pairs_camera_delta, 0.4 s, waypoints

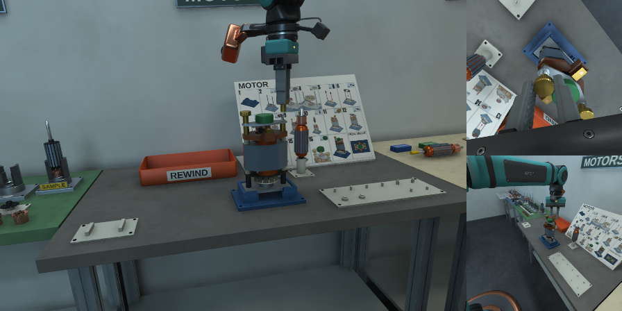R 112 -129 689, 5 96 28, -39 28 -88, 23. Base. Camera 313, -6 -96 -28

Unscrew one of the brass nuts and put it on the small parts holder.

position x=+61 y=-11 z=-1 rotation rx=+0.8 ry=+15.7 rz=+4.6 grip=-11 | base forward=+0 left=+0 turn_left=+0.0
